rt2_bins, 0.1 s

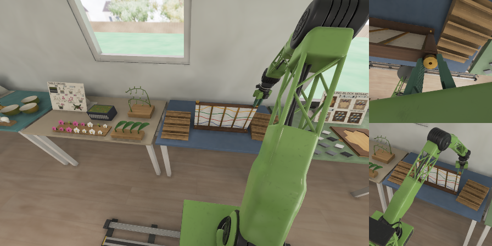R 861 -264 1010, 0 0 -100, 40 -91 0, 29. Base. Camera 21 204 1588, 71 8 -70, 11 -99 0

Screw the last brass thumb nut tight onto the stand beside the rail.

0 128 128 128 128 128 105 207 128 128 128
